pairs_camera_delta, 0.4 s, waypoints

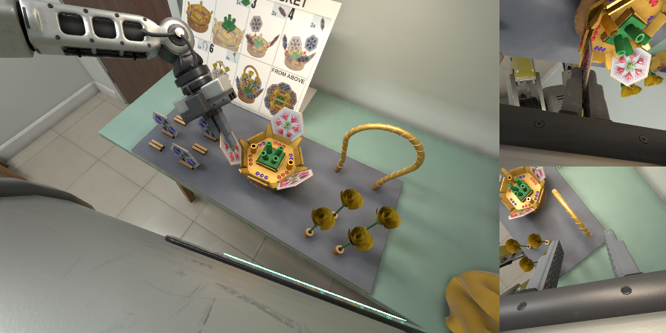R 332 -67 257, -28 3 96, 85 -45 26, 50. L -46 -53 479, 44 82 36, 86 -27 -42, 4. Base. Head 19 60. Camera 505, 0 -50 -87

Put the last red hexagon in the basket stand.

R: position x=+0 y=+0 z=+0 | L: position x=+5 y=+4 z=+8 rotation rx=+0.0 ry=+0.2 rz=+0.4 grip=-4 | base forward=+0 left=+0 turn_left=+0.0 | head pan=+0.0 tilt=-0.1
